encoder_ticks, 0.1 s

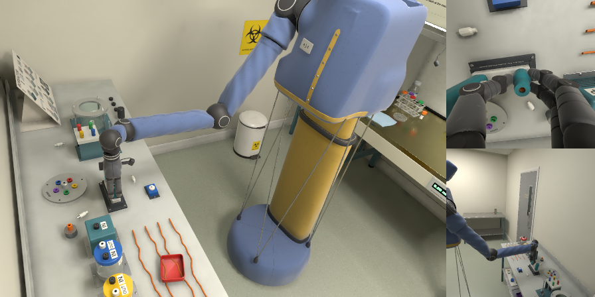R joints 34 -3 9 64 -42 -99 -37, 924 -203 81, 1 2 -100, 31 95 2, 25, tips 0 -25 175, 15 23 178, -15 23 178. Torso joints 927. Base. Camera 1231 767 1137, -52 -58 -62, -81 57 14
2437,2016,2154,2781,1572,916,1630,25,0,-25,175,15,23,178,-15,23,178,927,0,0,2048

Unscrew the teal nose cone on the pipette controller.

2461,2016,2182,2743,1435,909,1451,10,0,-6,168,15,6,171,-15,7,172,927,0,0,2048
